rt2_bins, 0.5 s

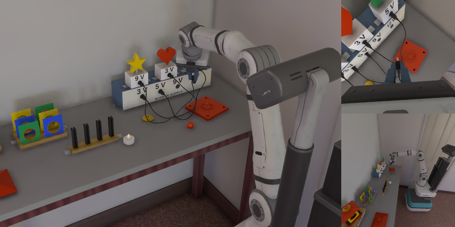R 630 -171 897, 26 -31 -91, -76 -65 1, 11. Camera -496 824 1696, 66 -52 -54, -61 -79 2

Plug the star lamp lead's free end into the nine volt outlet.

0 163 108 104 128 127 200 254
